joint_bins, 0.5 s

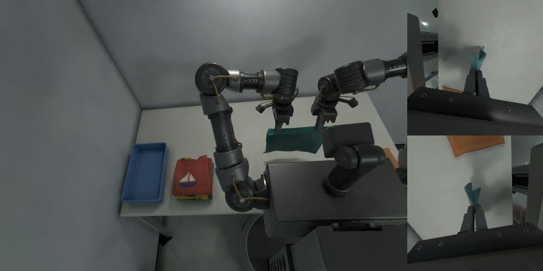R joints 131 15 -97 120 -69 44 112, 359 -78 272, -16 0 -99, -99 2 16, 6. L joints 131 16 -98 120 -68 45 109, 362 85 274, -16 0 -99, 99 -1 -16, 4. Torso joints 634. Base. Camera -182 278 1074, 55 13 -83, 1 -99 -14

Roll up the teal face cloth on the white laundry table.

130 128 126 130 133 129 132 17 127 128 130 130 129 128 132 2 129 128 128 128
